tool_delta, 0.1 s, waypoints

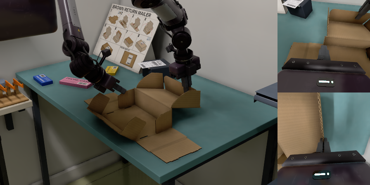R 172 548 1274, 15 98 9, 81 -17 55, 2. L -74 555 1297, 62 64 44, 58 0 -81, 0. Base. Camera 635, -1 40 92, 100 2 0

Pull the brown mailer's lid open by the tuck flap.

R500500500501500500538 L496499504501498500501 B500500500
